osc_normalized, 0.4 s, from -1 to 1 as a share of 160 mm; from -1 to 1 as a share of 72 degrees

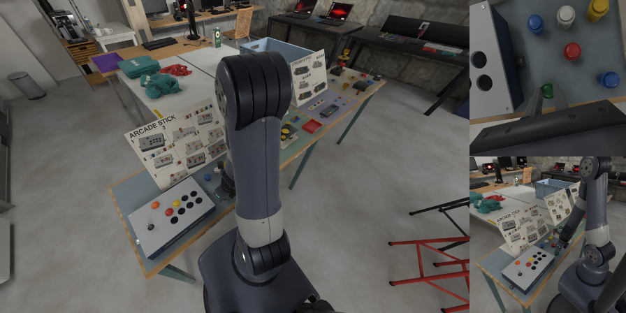R 331 -25 41, 28 7 -96, 26 -97 0, 23. Camera 7 114 711, 55 -33 -77, -51 -86 0

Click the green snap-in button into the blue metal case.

[0.005, 0.004, 0.202, 0.000, 0.000, 0.000, 0.72]
